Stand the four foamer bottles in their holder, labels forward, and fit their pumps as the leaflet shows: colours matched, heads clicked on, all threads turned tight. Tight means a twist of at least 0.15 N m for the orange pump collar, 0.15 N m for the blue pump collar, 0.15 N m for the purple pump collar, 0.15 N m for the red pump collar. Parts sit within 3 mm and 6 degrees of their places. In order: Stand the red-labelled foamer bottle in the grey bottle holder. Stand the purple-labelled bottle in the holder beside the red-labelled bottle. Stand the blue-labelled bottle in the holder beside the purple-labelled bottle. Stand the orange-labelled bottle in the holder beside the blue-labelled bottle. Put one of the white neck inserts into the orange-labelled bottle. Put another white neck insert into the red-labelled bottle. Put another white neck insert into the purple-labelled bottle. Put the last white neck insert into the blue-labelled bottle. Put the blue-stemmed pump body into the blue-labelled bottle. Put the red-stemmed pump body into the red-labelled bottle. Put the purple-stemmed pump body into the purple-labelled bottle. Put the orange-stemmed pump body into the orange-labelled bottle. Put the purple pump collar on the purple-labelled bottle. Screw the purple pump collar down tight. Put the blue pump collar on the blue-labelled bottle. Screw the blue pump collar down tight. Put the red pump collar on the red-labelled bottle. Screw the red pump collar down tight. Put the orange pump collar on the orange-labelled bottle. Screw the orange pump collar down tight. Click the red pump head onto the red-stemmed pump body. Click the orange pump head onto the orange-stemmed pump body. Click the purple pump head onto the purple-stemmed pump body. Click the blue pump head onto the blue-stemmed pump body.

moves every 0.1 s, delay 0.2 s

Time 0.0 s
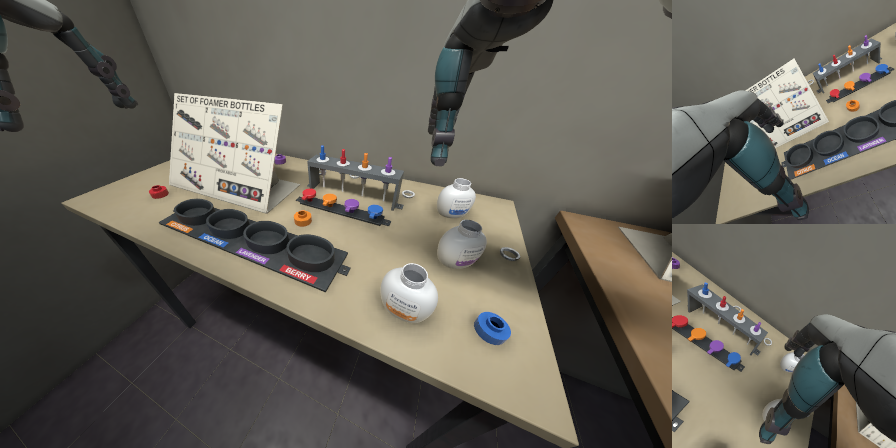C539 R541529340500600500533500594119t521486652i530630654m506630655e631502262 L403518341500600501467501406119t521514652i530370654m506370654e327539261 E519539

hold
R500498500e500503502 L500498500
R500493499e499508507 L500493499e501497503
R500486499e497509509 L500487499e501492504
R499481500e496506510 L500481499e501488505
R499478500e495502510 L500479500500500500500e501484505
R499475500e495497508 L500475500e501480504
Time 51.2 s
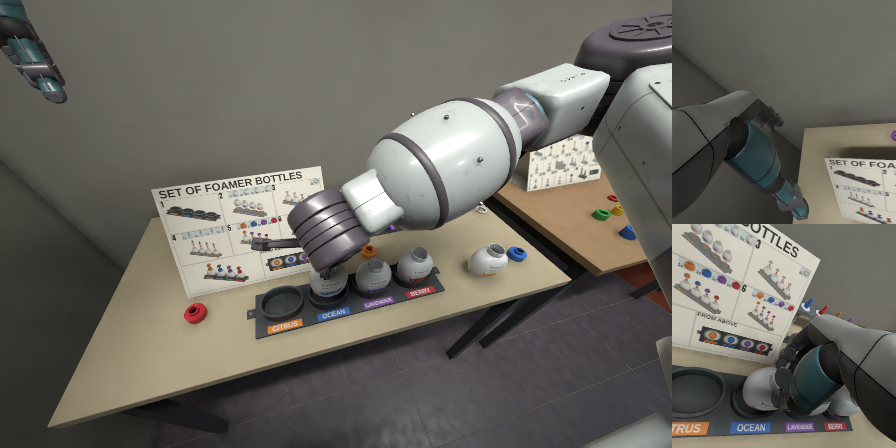C544 R494607329500600499510501600032t521530653i534582655m509583654e595517336 L392519347500600499571500430119t521514652i530370654m506370654e357471226 E486544

R500515500
R501518500e498508502
R500518500 Le499500500
R500515500i499493498
R501514498t500510498
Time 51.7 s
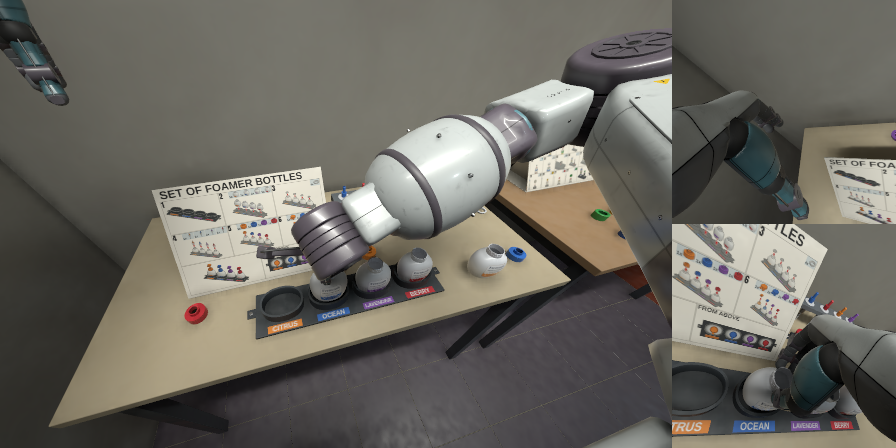C544 R494614329499600498510502600032t521530653i534582655m509583654e595522337 L392520347500600499571500430119t521514652i530370654m506370654e357472226 E486544

R500505501
R500504500
R500503500t501513498m500496499
Rt501515497i499493499m500495499
hold
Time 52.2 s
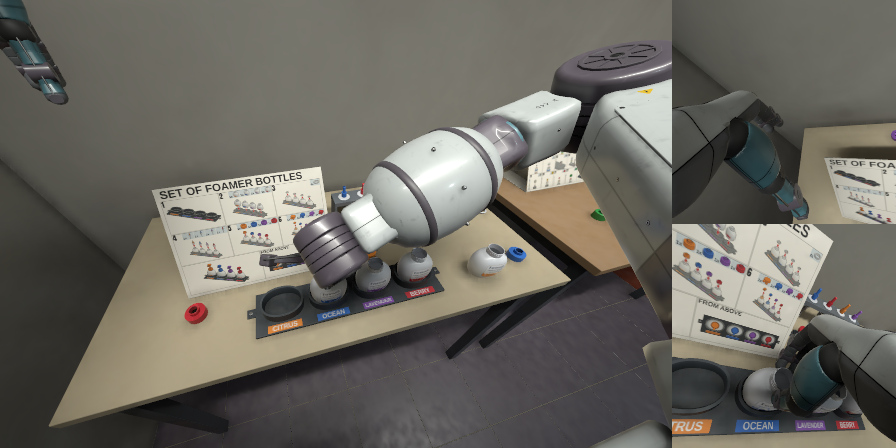C544 R494617329499600498510502600032t521529653i534581654m509582654e594525338 L392519347500600499571500430119t521514652i530370654m506370654e357471226 E486544

hold
R500501500t501508499i500496499m500497499
R500500500t500499500i500500499m500500499
Ri500501500m500501500
Rt500499500
Ri500501500m500501500
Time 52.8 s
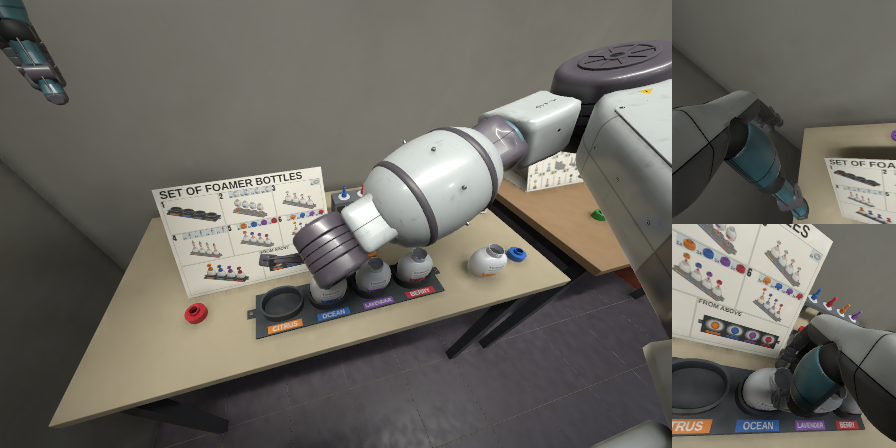C544 R494617329499600498510502600033t521528653i534581655m509582654e594525338 L392520347500600499571500430119t521514652i530370654m506370654e357471226 E486544

R500499500
R500495500t500497500i500503500m500504500e500495499
R501490501t501494499i499510499m500508500e505491498
R506484503t501491500i499513500m500511501e511487494
R514482506500499500500t501490500i500513500m500512500e523488489
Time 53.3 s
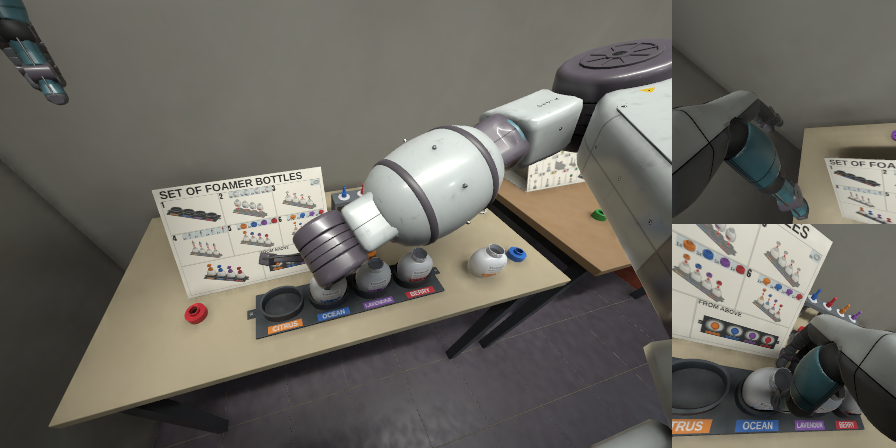C544 R494616329499600498510502600039t520526653i534585655m509586654e594524338 L392520347500600499571500430119t521514652i530370654m506370654e357472226 E486544

R525483512t500490500i500511500m500512500e540491482
R537488516500498500500i500507500e553496474
R546494520500498500500t500497500e563500466 Le500501500
R551498523500497500500i500502500e566506459
R552501524500497500500e567511454
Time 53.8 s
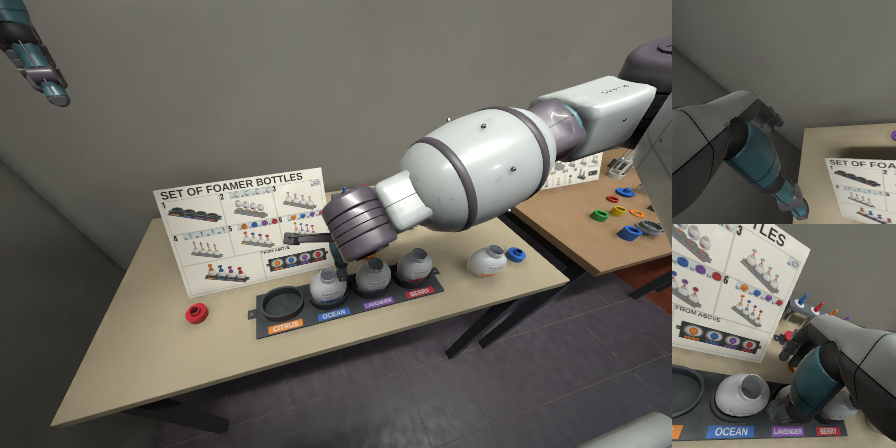C544 R506609334499600498507502600069t521513653i533602654m509602654e609521331 L392521347500600499571500430119t521514652i530370654m506370654e357472226 E486544

R552497525e563510450
R553501523500498500500e556515449
R552499524501497500500e551517447
R553500522501497500500e546520446
R553501518500498500500e543522444
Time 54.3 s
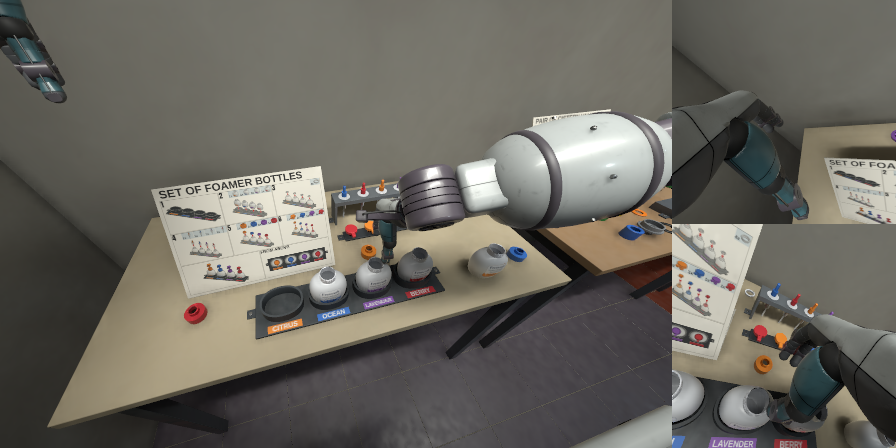C544 R532608346499600498502502600070t521512653i533603654m509603654e641524307 L392519347500600500571500430119t521514652i530370654m506370654e357472226 E486544

R554497514501498500500e539522441
R555498507501498500500
R556495501501498500500
R557496498500498500500
R558496496500497500500
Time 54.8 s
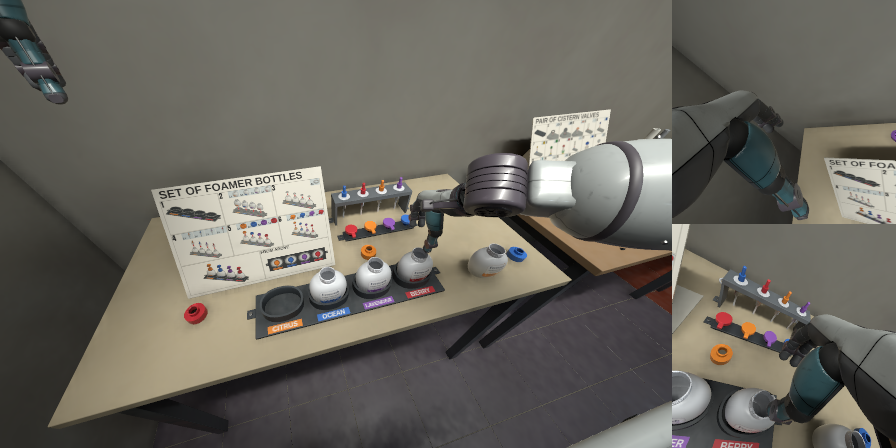C544 R560607353499600500498500600070t521512653i533603654m509603654e662535278 L392519347500600499571500430119t521514652i530370654m506370654e357471226 E486544

R557496496501497500500e516532434
R557496496501498499500e511531439
R556496497500498499500e506528447
R555498496500498500500e503523450
R551501497500498500500e501519457
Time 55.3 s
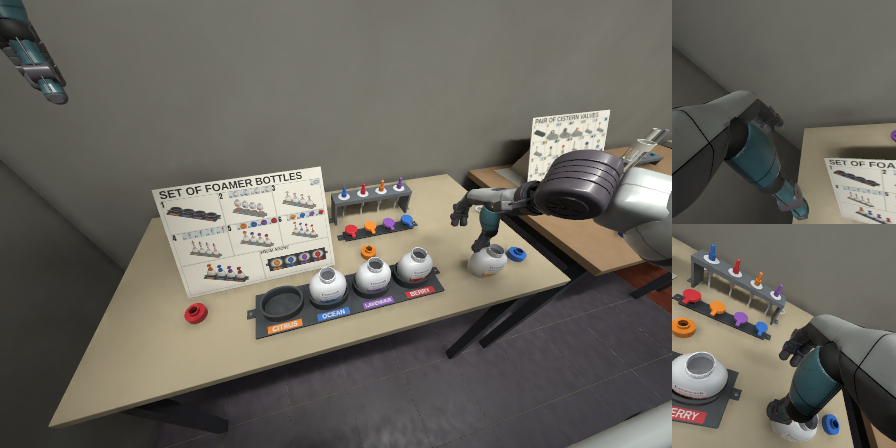C544 R589605351500600501493499600070t521512653i533603654m509603654e672551245 L392520347500600499571500430119t521514652i530370654m506370654e357471226 E486544

R541506497500498500500e499515468
R529511498
R516513499
R506511500500500499500
hold
